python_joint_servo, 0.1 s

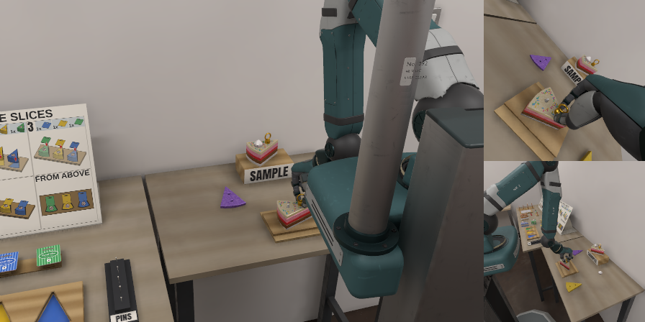R joints -15 52 141 -50 0, 405 108 71, 0 0 -100, 97 26 0, 3, tips 14 34 124, 16 60 125, 7 44 73. Torso joints 770. Base. Camera -562 445 785, 84 -16 -51, -17 -98 2
arm.servo_j([-0.262, 0.907, 2.460, -0.873, 0.005])
arm.gripper.move(0.003)
arm.move_thumb(0.014, 0.034, 0.124)
arm.move_index(0.016, 0.060, 0.125)
arm.move_middle(0.007, 0.044, 0.073)
torso.move(0.770)
base.move(0.000, 0.000, 0.000)

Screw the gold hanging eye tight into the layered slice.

arm.servo_j([-0.262, 0.908, 2.459, -0.873, 0.005])
arm.gripper.move(0.009)
arm.move_thumb(0.016, 0.030, 0.123)
arm.move_index(0.015, 0.066, 0.125)
